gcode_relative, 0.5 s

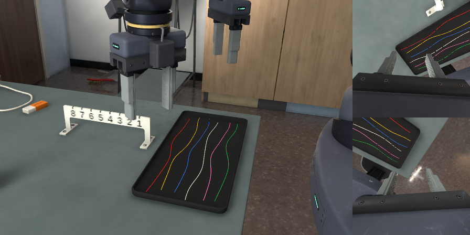R 392 -185 1010, 0 0 -100, 58 -82 0, 62. L 470 101 987, 0 0 -100, -59 -81 0, 62. Base. Camera 287 592 1215, 24 -87 -43, -96 -28 2

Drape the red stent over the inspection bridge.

T1 G91 G1 X7.8 Y26.3 Z-7.0 A-0.1 B-0.3 C19.3 S12.4
T2 G91 G1 X-19.4 Y3.4 Z2.2 A0.0 B0.0 C-19.6 S12.1
